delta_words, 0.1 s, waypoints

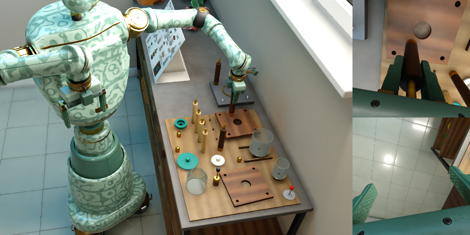R -253 825 837, 0 100 -1, 79 0 61, 110. L 298 1148 1294, 1 100 -1, 15 -1 -99, 25. Base. Camera 1314, 2 70 71, 100 -3 0

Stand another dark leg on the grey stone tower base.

R left 1 tipaway 0 L right 23 up 2 away 34 ccw 13 close 11 B500500500
